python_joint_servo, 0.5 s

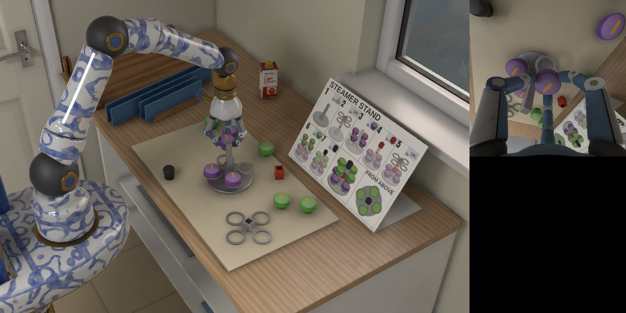R joints -18 32 -23 93 14 58 0, 552 12 119, 1 0 -100, 99 -16 1, 40, tips 0 -29 146, 24 14 146, -24 14 146. Torso joints 508. Camera -224 -1160 1192, 44 64 -63, 82 -57 0
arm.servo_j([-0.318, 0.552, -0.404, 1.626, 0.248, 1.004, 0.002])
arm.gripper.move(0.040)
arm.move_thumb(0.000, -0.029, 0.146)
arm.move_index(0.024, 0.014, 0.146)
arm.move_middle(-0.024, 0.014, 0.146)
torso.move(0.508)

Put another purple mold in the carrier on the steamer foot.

arm.servo_j([-0.312, 0.580, -0.388, 1.672, 0.264, 0.936, -0.008])
arm.gripper.move(0.025)
arm.move_thumb(0.000, -0.017, 0.142)
arm.move_index(0.010, 0.005, 0.139)
arm.move_middle(-0.009, 0.005, 0.139)
